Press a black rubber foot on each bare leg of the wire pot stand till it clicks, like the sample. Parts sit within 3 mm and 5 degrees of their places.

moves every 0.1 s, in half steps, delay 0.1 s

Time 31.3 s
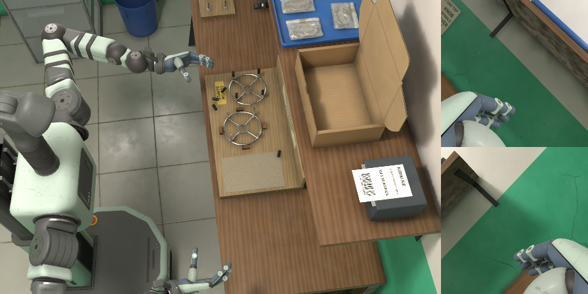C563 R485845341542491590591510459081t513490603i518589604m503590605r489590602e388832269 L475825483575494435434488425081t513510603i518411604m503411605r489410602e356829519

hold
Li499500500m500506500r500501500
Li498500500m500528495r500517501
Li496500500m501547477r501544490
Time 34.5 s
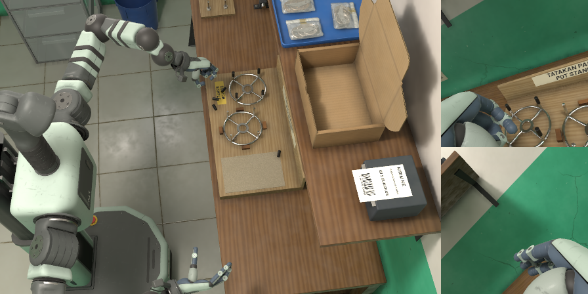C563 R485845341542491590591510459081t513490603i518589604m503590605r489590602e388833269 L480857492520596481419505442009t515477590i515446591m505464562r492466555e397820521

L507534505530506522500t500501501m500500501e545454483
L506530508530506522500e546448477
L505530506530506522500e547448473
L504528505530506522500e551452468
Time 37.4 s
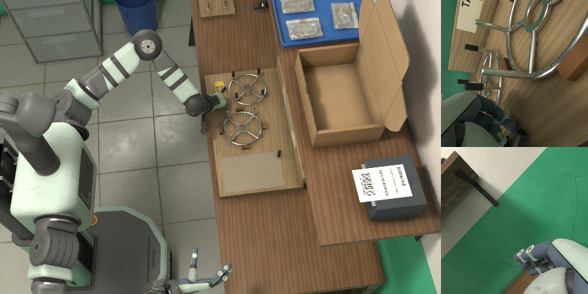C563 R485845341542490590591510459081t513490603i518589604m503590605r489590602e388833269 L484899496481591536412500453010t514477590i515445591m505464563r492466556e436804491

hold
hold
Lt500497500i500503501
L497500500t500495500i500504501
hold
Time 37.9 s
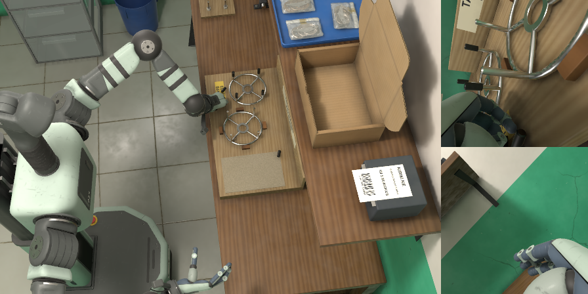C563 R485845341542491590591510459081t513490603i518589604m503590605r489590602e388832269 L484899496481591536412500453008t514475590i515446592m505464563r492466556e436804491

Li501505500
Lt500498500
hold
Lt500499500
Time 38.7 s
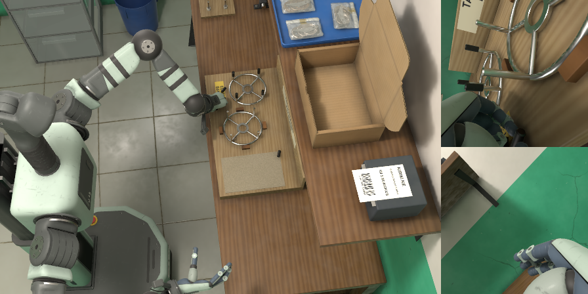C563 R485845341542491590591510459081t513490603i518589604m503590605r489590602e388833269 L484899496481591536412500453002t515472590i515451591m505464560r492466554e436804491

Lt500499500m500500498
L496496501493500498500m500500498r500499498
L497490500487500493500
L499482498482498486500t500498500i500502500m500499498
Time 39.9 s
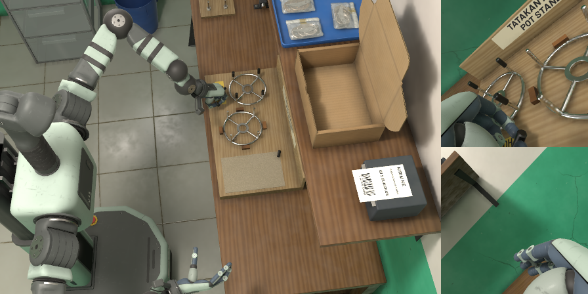C563 R485845341542491590591510459081t513490603i518589604m503590605r489590602e388833269 L488887492510599488414503448001t514471590i515452592m505463558r492465552e410806513

L510476490470496481500i500501500r500501501
L511476489470496481500m500500502r500501501
L511478489470498481500t501500500
L511480489470498481500r500500501
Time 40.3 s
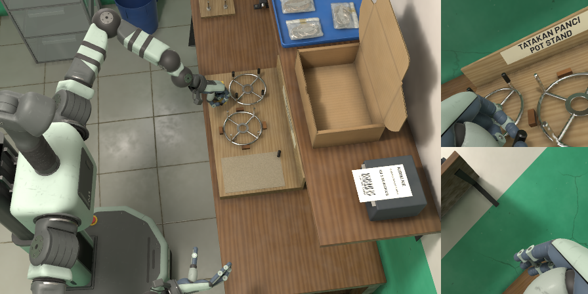C563 R485845341542491590591510459081t513490603i518589604m503590605r489590602e388833269 L491883489522592469416503446001t515471590i515452592m505464560r492466553e400813519

L510482490470496481500m500500501
L510484490470496481500r500500501
L510486490470498481500t499500500m500500501
L508490491471498479500r500500501
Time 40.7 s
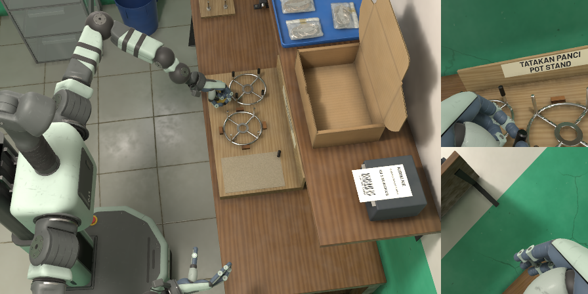C563 R485845341542491590591510459081t513490603i518589604m503590605r489590602e388833269 L494879486537577448417502444001t515472591i515452592m506464561r492466554e394819521

L508492491470496481500
L507494492470496481500t500499500
L505498493470496481500
L503502495471498479500
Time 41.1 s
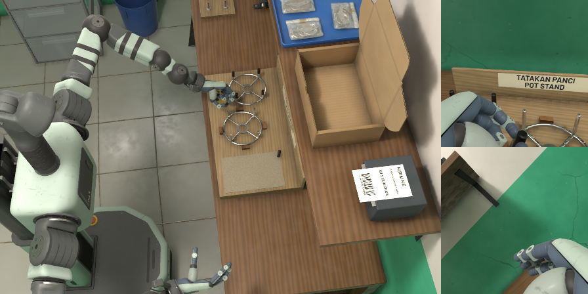C563 R485845341542491590591510459081t513490603i518589604m503590605r489590602e388833269 L496878484547561436419501442001t514472591i515452592m506464561r492466554e391823522

L502504496474498483500
L499504498476498486500
L499504498481498489500
L499504498488498491500
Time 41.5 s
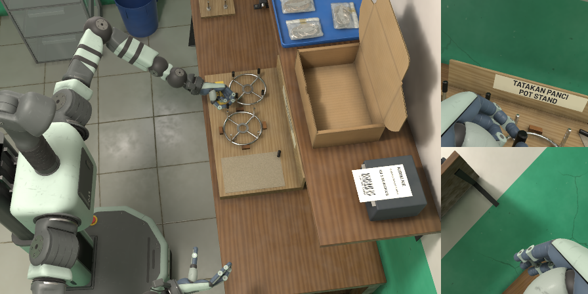C563 R485845341542491590591510459081t513490603i518589604m503590605r489590602e388833269 L497878483553543427420499441001t514472591i515452592m506464561r492466555e392825522

L499502498492498493500m500500501
L497500500495500497500
hold
L498500501499500498500
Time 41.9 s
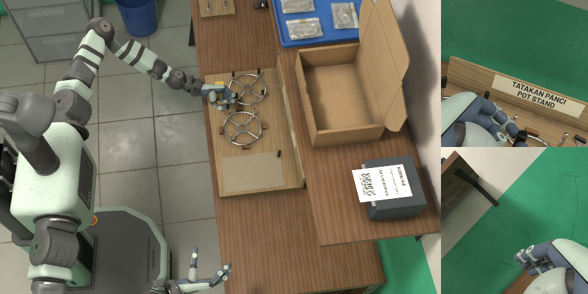C563 R485845341542491590591510459081t513490603i518589604m503590605r489590602e388833269 L497879483555539426420499440001t514472591i515452592m506464562r492466555e393825522

hold
hold
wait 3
L496496498
hold
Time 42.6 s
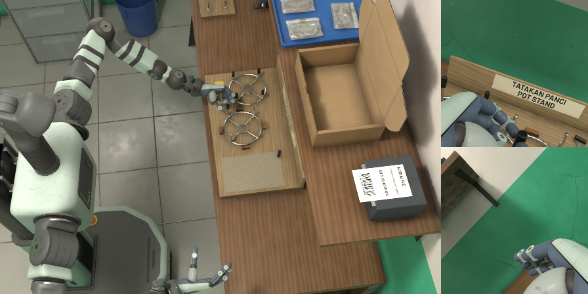C563 R485845341542491590591510459081t513490603i518589604m503590605r489590602e388833269 L497879483555538426420499440001t514472591i515452592m506464562r492466555e393825522

hold
hold
L498508501
L497516502
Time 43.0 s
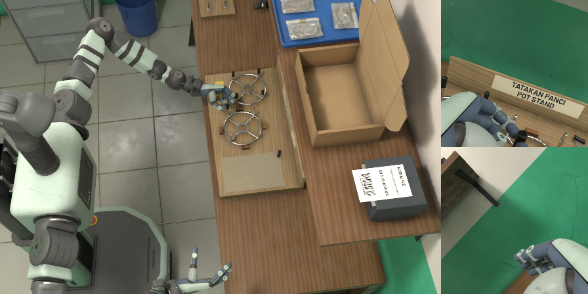C563 R485845341542491590591510459081t513490603i518589604m503590605r489590602e388833269 L497879483555538426420500440001t514472591i515452592m506464562r492466555e394826521

L497520502
L497520502
L497518500
L497512500
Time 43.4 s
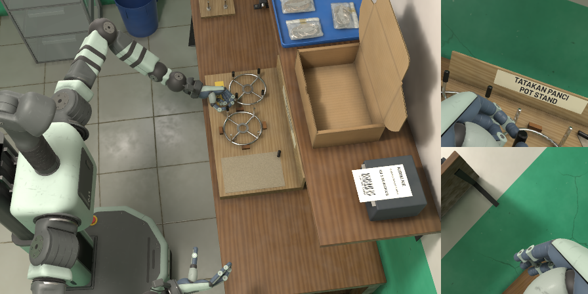C563 R485845341542491590591510459081t513490603i518589604m503590605r489590602e388833269 L496884483555538426420499440001t514472591i515452592m506464562r492466555e396826521

L499508498
L497508500
L498506501
hold
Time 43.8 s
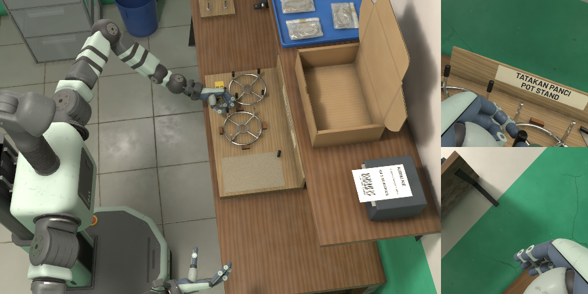C563 R485845341542491590591510459081t513490603i518589604m503590605r489590602e388833269 L496886483555538426420500440001t514472591i515452592m506464562r492466555e398826520

hold
hold
L497508500i500501500
L497516500t499500500i500501500
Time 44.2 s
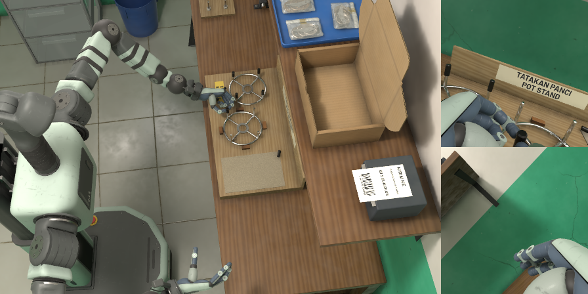C563 R485845341542491590591510459081t513490603i518589604m503590605r489590602e388833269 L496886483555538426420500440001t514472591i515452592m506464562r492466555e399827520

L499516498t500501500i500499500
L499510498
L498504501t501502500i500498500
L498498501t500502500i500498500
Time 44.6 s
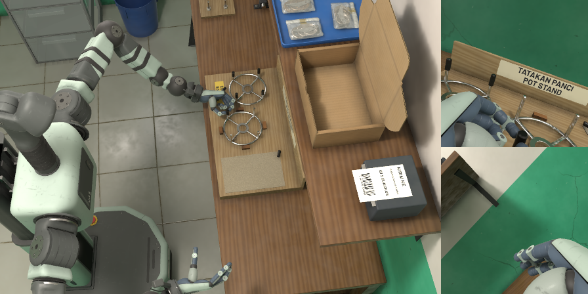C563 R485845341542491590591510459081t513490603i518589604m503590605r489590602e388833269 L496889483555538426420500440003t514473591i515451592m506464562r492466555e401827520

L497490500t500505500i499494500
L496484498i499494500r500500501
L493478495t500502500
L491478492
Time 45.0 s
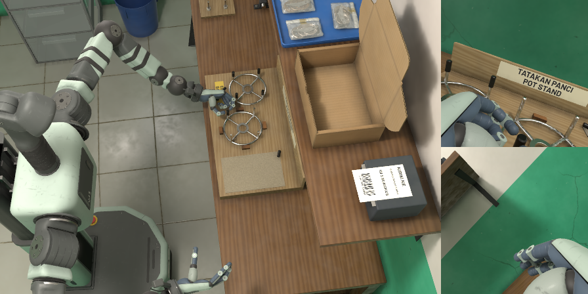C563 R485845341542491590591510459081t513490603i518589604m503590605r489590602e388833269 L496887483555538426420500440010t514477591i514445592m506464562r492466555e398827520

L487484487i500499499
L485492484
L487500487
L492506493
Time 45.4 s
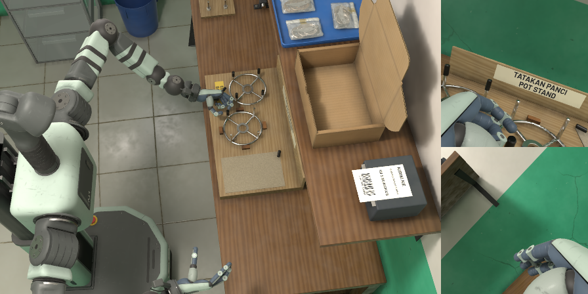C563 R485845341542491590591510459081t513490603i518589604m503590605r489590602e388833269 L494884480555538426420500440011t514477591i514444591m506464562r492466555e396826521

L495514497
L497520500
L497522500
L497526500
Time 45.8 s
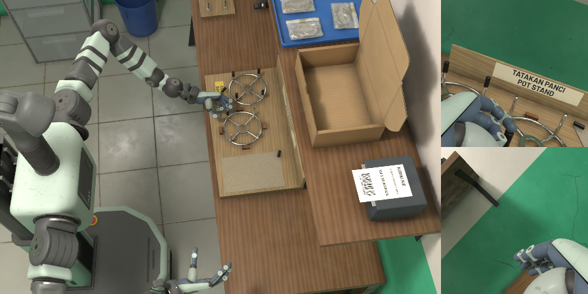C563 R485845341542490590591510459081t513490603i518589604m503590605r489590602e388832269 L493886480556537426420501440010t514477591i515445590m506464562r492466555e398827520

Li499499502
Li498498503
hold
Li497497504
L493518501i497496504
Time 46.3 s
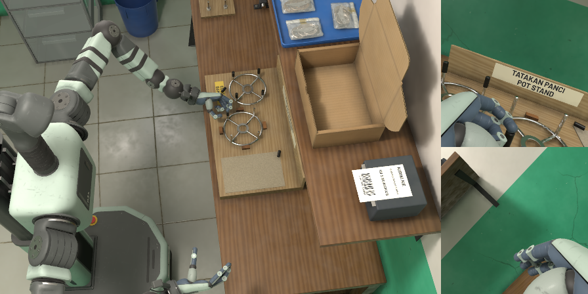C563 R485845341542490590591510459081t513490603i518589604m503590605r489590602e388832269 L494886480556537426420502440009t514477591i516446590m506464562r492466555e399827520

L493506501
L496492501501498507500i497496503
L495486504502494509500i497496502
L495484507503490510500
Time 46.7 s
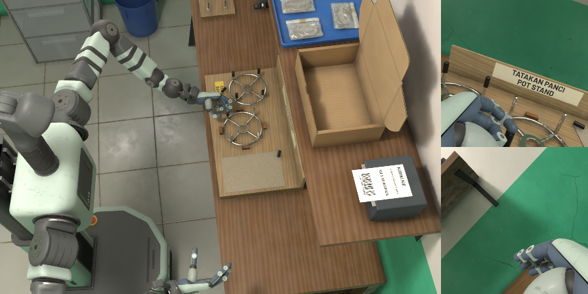C563 R485845341542491590591510459081t513490603i518589604m503590605r489590602e388833269 L493885480556539427421500439011t514477591i514443593m506464562r492466555e395826521

L490482510507486515500i500501499
L487482515511480517500i501502498
L482486522513476520500i501502498
L479492529513476523500
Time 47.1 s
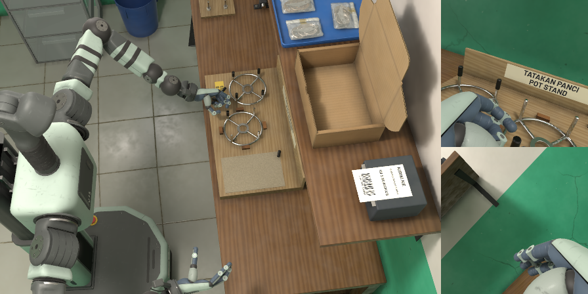C563 R485845341542491590591510459081t513490603i518589604m503590605r489590602e388833269 L491883483559550437429495430011t514477591i514443592m506464562r492466555e387826522

L479494534513476523500
L478500537514474525500
L477504539514474525500
L477506539514474525500
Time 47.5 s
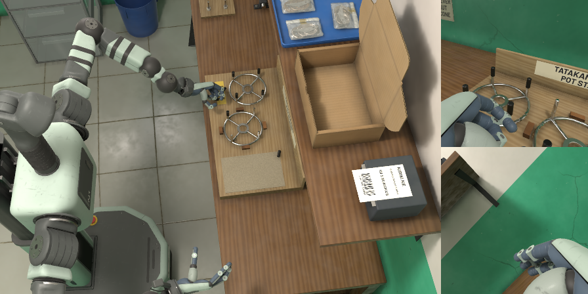C563 R485845341542491590591510459081t513490603i518589604m503590605r489590602e388833269 L487882491560565454445492417011t515477591i515444592m506464562r492466555e385826523

L477512539514474525500
L480514539514474525500
L482514535514474525500
L483514531514474525500
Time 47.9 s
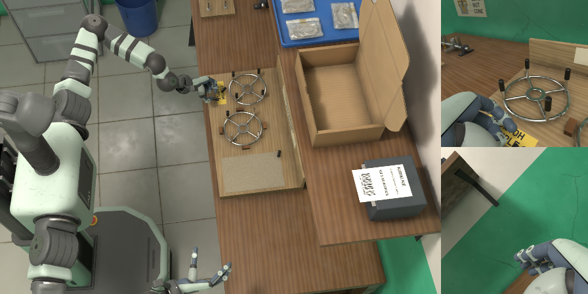C563 R485845341542491590591510459081t513490603i518589604m503590605r489590602e388833269 L483885500555579472463493407011t515477591i515444592m506464562r492466555e395818521

L487514523513476523500e579458471
L490514516513478520500e578468467
L495512509511482517500
L497508505508484514500
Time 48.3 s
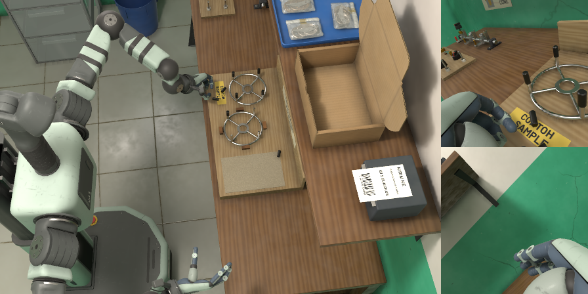C563 R485845341542491590591510459081t513490603i518589604m503590605r489590602e388833269 L480888505545588489480498402011t515477591i515444592m506464562r492466555e410811514

L497504502505488509500
L497504500504492505500e531484478
L497502500502498503500
L497498500501500502500
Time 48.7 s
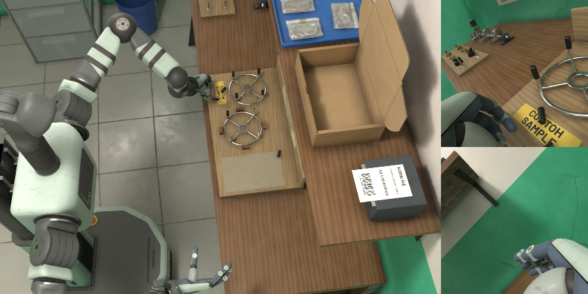C563 R485845341542491590591510459081t513490603i518589604m503590605r489590602e388833269 L480890506541591495488500401011t515477591i515444592m506464562r492466555e417808510

hold
hold
L508516497
L516530495499502498500
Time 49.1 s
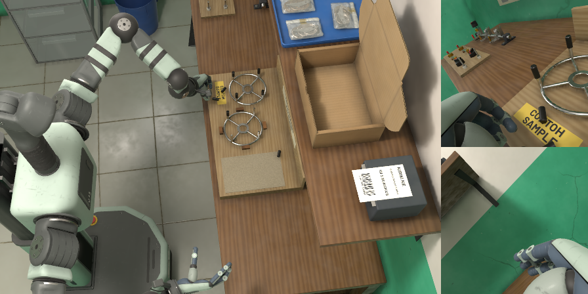C563 R485845341542491590591510459081t513490603i518589604m503590605r489590602e388833269 L481892505540591495487500401011t515477591i515444592m506464562r492466555e418808509

L516538495
L512540496
L505534496
L502520499
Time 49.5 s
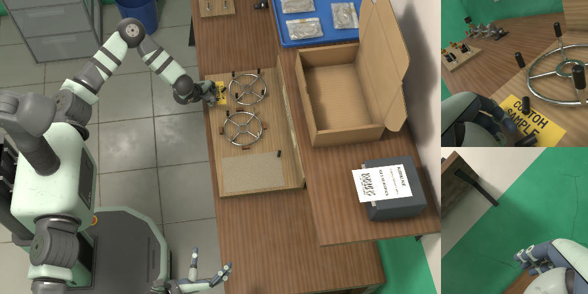C563 R485845341542491590591510459081t513490603i518589604m503590605r489590602e388833269 L484899504541591494487500401011t515477591i515444592m506464562r492466555e422811507

L497508500
L497506500498502501500
Li500501500
L498504501t499501500
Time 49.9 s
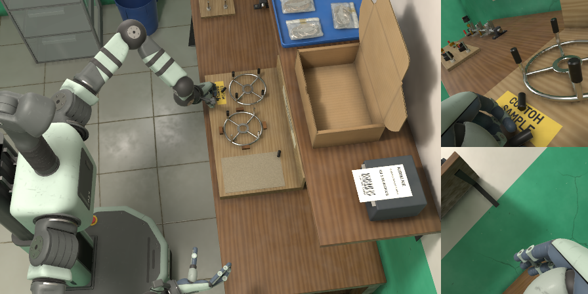C563 R485845341542490590591510459081t513490603i518589604m503590605r489590602e388833269 L484900504541591494486500401011t515477590i515443591m506464562r492466555e422812507

Lt500498499i500503499r500500499
Lt500496499i500504499m500500497r500500497
L497502500t500497499
hold
L497500502m500500497r500500498
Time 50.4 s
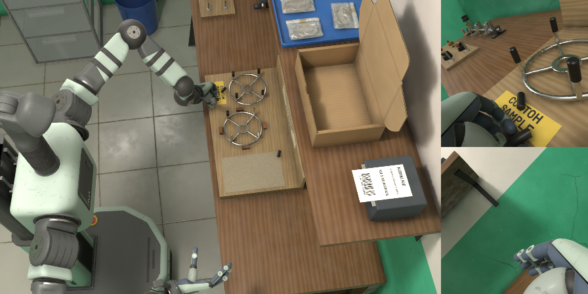C563 R485845341542491590591510459081t513490603i518589604m503590605r489590602e388833269 L484900504540591494486499401007t515475589i515446590m506464559r492466553e422812507

Lr500500498
hold
Lt500499501r500499499
Li500501501
Lt500499500
hold
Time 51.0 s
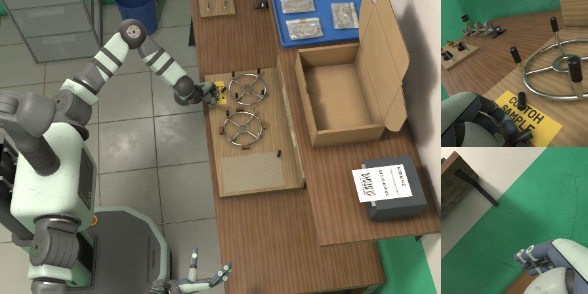C563 R485845341542491590591510459081t513490603i518589604m503590605r489590602e388833269 L484900504540591494486499401005t515473590i515448591m506464557r492465550e422812507

Lt500499500i500501500
Li500501500
Lt500499500i500501500
hold
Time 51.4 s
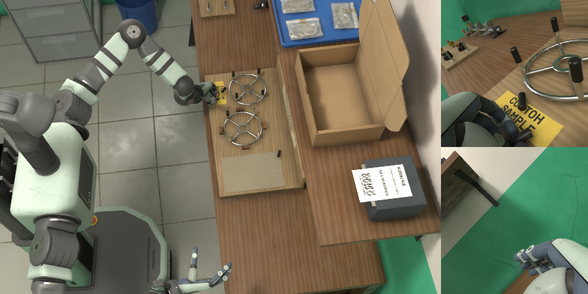C563 R485845341542491590591510459081t513490603i518589604m503590605r489590602e388833269 L484900504540591494486499401004t515473590i515448591m506464557r492465550e422812507

hold
Lt500497499i501503499
Li501504499m500499498r500500499
L499500498t500497499m500500498r500499498
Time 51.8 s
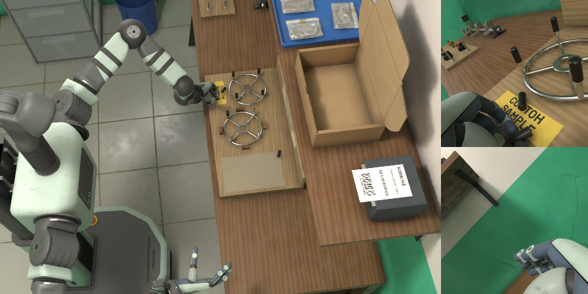C563 R485845341542491590591510459081t513490603i518589604m503590605r489590602e388833269 L484900504540591494486499401002t515471589i516450590m506463556r492465550e422812507

Li500502500m500500498
Lt500499501i500500501m500500499
Lm500500501r500501501
Lt500499500i500501500m500500502
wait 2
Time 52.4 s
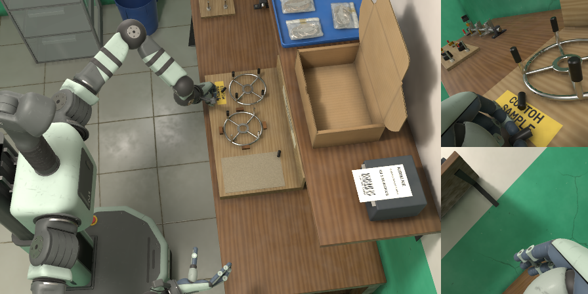C563 R485845341542491590591510459081t513490603i518589604m503590605r489590602e388833269 L484900504540591494486499401001t515470590i516450591m506463556r492465550e422812507

L498494501506504501500i500502500r500500501
L500486500511508504500t500498500
L500476497518514506500t500499500
L503470495522518508500t500498499m500500501
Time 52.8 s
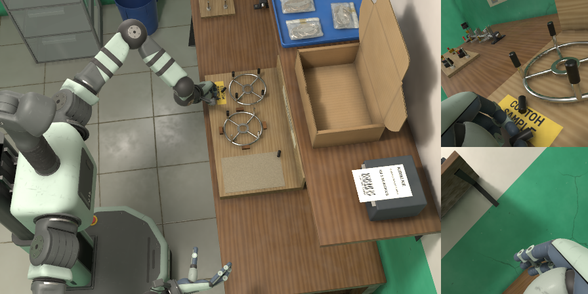C563 R485845341542491590591510459081t513490603i518589604m503590605r489590602e388833269 L484897504537593499478508403001t515470590i515451591m506463556r492465550e424810506

L507466492526522510500t500498499i500502499
L509466488527524512500
L513468485527524512500e530474464
L516470482527524512500e536462449
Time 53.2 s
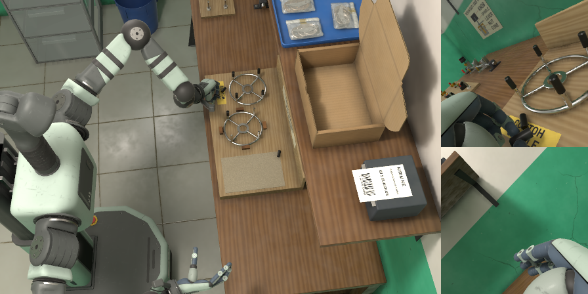C563 R485845341542491590591510459081t513490603i518589604m503590605r489590602e388833269 L486890502530595511463522410000t515470590i515451591m506463557r492465550e428805500

L520470480527524512500e537458440
L520470477527522512500e537460433
L523470474527522512500e535466432
L526474472527524512500e530478438
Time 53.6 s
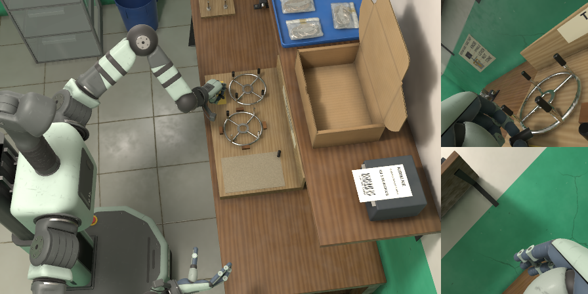C563 R485845341542490590591510459081t513490603i518589604m503590605r489590602e388833269 L492883497525593527443537426000t515470590i515451591m506463557r492465550e436796487

L529476469527524512500e525488447
L531478468529524511500
L531478465529524511500
L531480465527524512500
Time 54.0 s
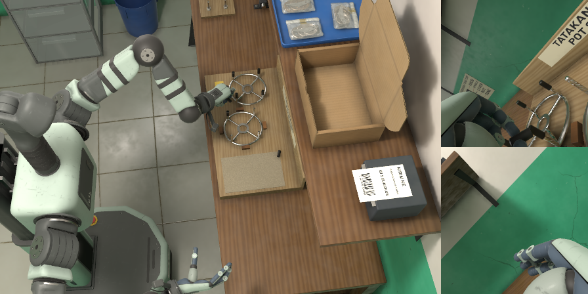C563 R485845341542491590591510459081t513490603i518589604m503590605r489590602e388833269 L498879491523588540430544444000t515470590i515451591m506463557r492465550e441794475

L533484464527524512500
L534486466526524510500
L534488466526524510500
L531490465527524512500
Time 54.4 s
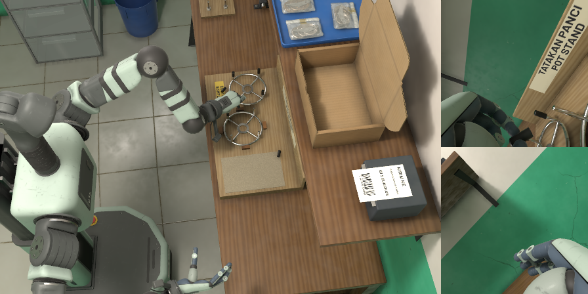C563 R485845341542490590591510459081t513490603i518589604m503590605r489590602e388833269 L505876483524581553418547466000t515470590i515451591m506463557r492465550e444794466

L531492465527524512500
L531492465527526512500
L531494468526524510500
L529498469526524510500
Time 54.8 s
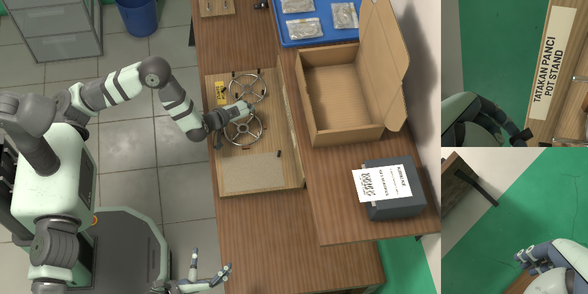C563 R485845341542490590591510459081t513490603i518589604m503590605r489590602e388833269 L513874476528571565410543491000t515470590i515451591m506463557r492465550e446795457

L526502472527524512500
L523504474527524512500
L520506477526524510500
L520508480526524510500
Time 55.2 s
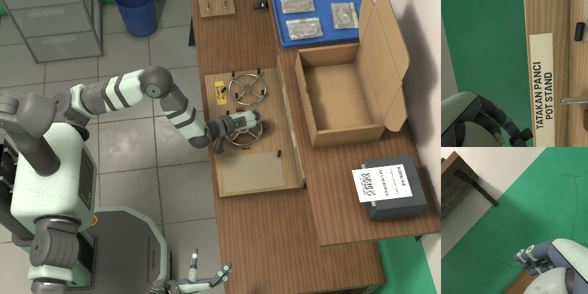C563 R485845341542490590591510459081t513490603i518589604m503590605r489590602e388833269 L519874470535559573408535516000t515470590i515451591m506463557r492465550e447796451

L516512482527524512500
L513514485527524512500
L510516490526524510500
L507516492523522510500
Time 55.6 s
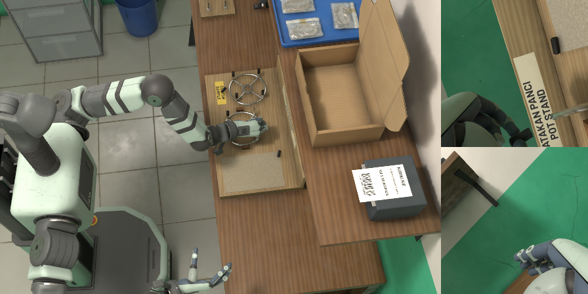C563 R485845341542490590591510459081t513490603i518589604m503590605r489590602e388833269 L523877466543547577410522538000t515470590i515451591m506463557r492465550e448798446

L502516496520518510500
L499514498516514508500
L499510498511510504500e502506503
L498506501507506502500e503504513
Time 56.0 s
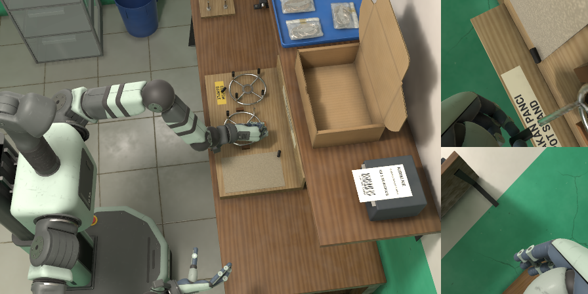C563 R485845341542490590591510459081t513490603i518589604m503590605r489590602e388833269 L523880465550540577414511550000t515470590i515451591m506463557r492465550e448800444

L497502502504504502500
hold
L498498501
hold
hold
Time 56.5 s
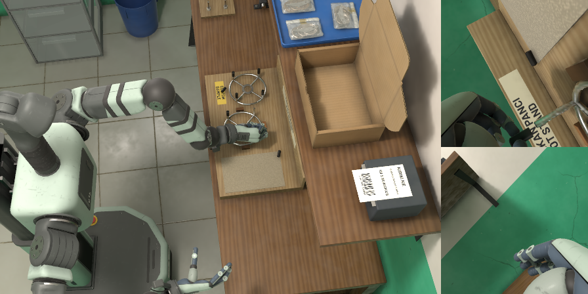C563 R485845341542491590591510459081t513490603i518589604m503590605r489590602e388833269 L523880465550539577415509551000t515470590i515451591m506463557r492465550e448800445

hold
hold
L497500502
hold
L498500504
hold
L497500502
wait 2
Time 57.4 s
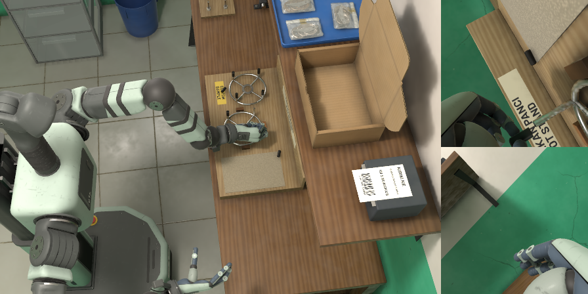C563 R485845341542491590591510459081t513490603i518589604m503590605r489590602e388833269 L523881465550539577415509551000t515470590i515451591m506463557r492465550e448800445

L496500498
L496500495
L495502494
L496502495t500499500
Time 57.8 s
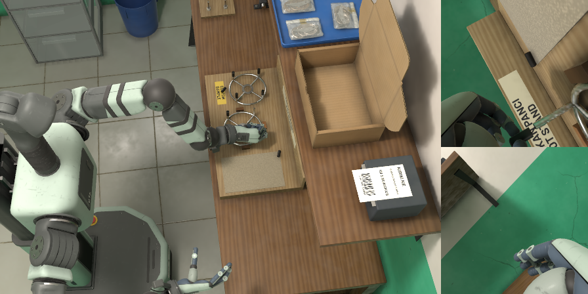C563 R485845341542490590591510459081t513490603i518589604m503590605r489590602e388833269 L523881464550539577415509551000t515470590i515451591m506463557r492465550e448800444

L496504498r500500501
L498508501m500500501
L498510501t500499500
L498508501i500501500m500500501r500501501
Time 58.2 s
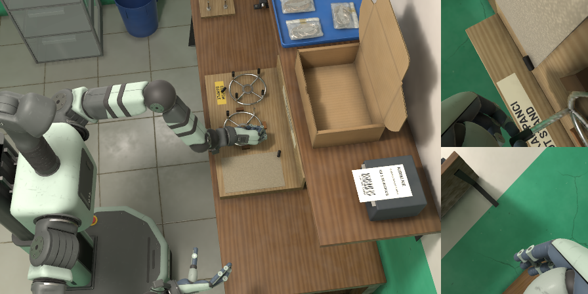C563 R485845341542490590591510459081t513490603i518589604m503590605r489590602e388833269 L523883464550539577415509551001t515470590i515451591m506463558r492465551e449802444

L497504502m500500501
L497502502
Lm500500501r500500501
hold
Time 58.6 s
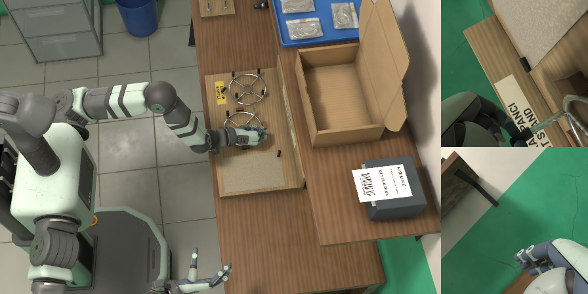C563 R485845341542491590591510459081t513490603i518589604m503590605r489590602e388833269 L523883464550539577415509551001t515470591i515451592m506463559r492466552e449802444

L498500501
L498508501497500502500t500499500i500501500
L498516501492500503500t500501500i500499500r500500499
L497514502491500505500
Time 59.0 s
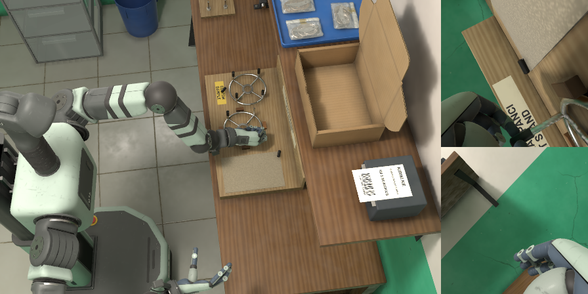C563 R485845341542490590591510459081t513490603i518589604m503590605r489590602e388833269 L523885464550542576414509551001t515471591i515451592m506463559r492466553e449803445

L497510502491500505500t500501500i500499500
Lt500502500i500499500m500500499
L498500501498500501500t500504500i499497500
L498492501t500505500i499494499m500500501r500500501
